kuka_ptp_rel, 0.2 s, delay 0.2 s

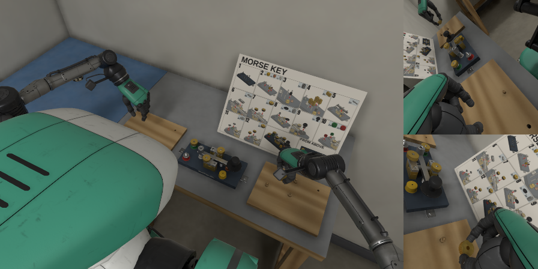R joints 93 74 -97 112 87 -45 -1, 488 -238 98, 0 0 -100, 78 63 0, 10, tips 15 29 124, 15 64 125, 6 45 63, -10 42 56, -22 42 50. L joints 86 61 -87 76 124 -79 -84, 502 300 93, 0 0 -100, 6 100 0, 15, tips 15 -25 124, 15 -68 126, 6 -43 74, -10 -40 66, -21 -39 59. Torso joints 286. Base. Camera -45 -220 849, 58 28 -77, 44 -90 1

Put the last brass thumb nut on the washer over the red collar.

R: PTP_REL {A1 0.01, A2 -3.77, A3 0.61, A4 -0.53, A5 1.82, A6 -0.39, A7 -2.29}
R: GRIP(0.0)
L: PTP_REL {A1 -0.08, A2 0.10, A3 -0.03, A4 0.23, A5 -0.04, A6 0.15, A7 0.06}
L: GRIP(15.1)
SET_torso({t1 0.9})
